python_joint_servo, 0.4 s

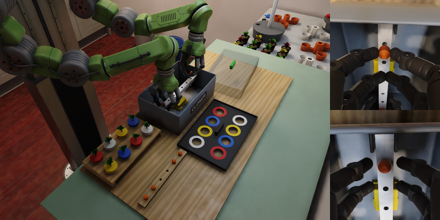R joints -42 2 52 52 131 133 -7, 427 115 89, 0 0 -100, -100 0 0, 30, tips 18 -23 147, 18 23 147, -18 23 147, -18 -23 147. L joints 23 -29 81 56 133 147 -78, 428 292 129, 0 -21 -98, 100 0 0, 12, tips 18 13 146, 18 -15 146, -18 -5 146, -18 7 146. Torso joints 801. Base. Camera 857 -464 774, -43 56 -71, 82 58 -3
right.servo_j([-0.735, 0.027, 0.900, 0.907, 2.288, 2.318, -0.116])
right.gripper.move(0.030)
right.move_thumb(0.018, -0.023, 0.147)
right.move_index(0.018, 0.023, 0.147)
right.move_middle(-0.018, 0.023, 0.147)
right.move_ring(-0.018, -0.023, 0.147)
left.servo_j([0.398, -0.506, 1.420, 0.971, 2.318, 2.562, -1.357])
left.gripper.move(0.012)
left.move_thumb(0.018, 0.013, 0.146)
left.move_index(0.018, -0.015, 0.146)
left.move_middle(-0.018, -0.005, 0.146)
left.move_ring(-0.018, 0.007, 0.146)
torso.move(0.801)
base.move(0.000, 0.000, 0.000)

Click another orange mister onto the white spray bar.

right.servo_j([-0.731, 0.022, 0.905, 0.909, 2.286, 2.321, -0.123])
right.move_thumb(0.018, -0.024, 0.147)
left.servo_j([0.393, -0.512, 1.421, 0.977, 2.317, 2.563, -1.353])
left.gripper.move(0.000)
left.move_thumb(0.018, 0.009, 0.145)
left.move_index(0.018, -0.012, 0.145)
left.move_middle(-0.018, 0.001, 0.143)
left.move_ring(-0.018, 0.002, 0.144)
